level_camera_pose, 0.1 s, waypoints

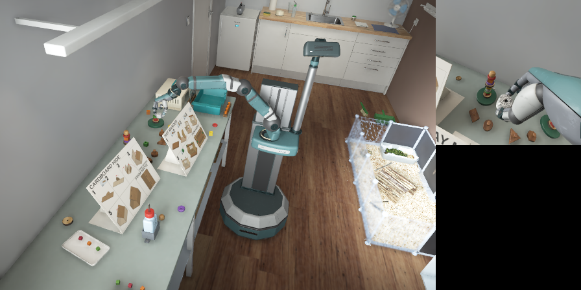R -273 983 1566, -11 93 -35, -96 0 29, 15, tips 15 26 124, 15 66 125, 7 45 63. Base. Camera 2074, 5 60 80, 100 -8 0
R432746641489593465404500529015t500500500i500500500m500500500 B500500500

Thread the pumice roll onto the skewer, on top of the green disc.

R432746641490593465404500529000t501513497i502488496 B501500457
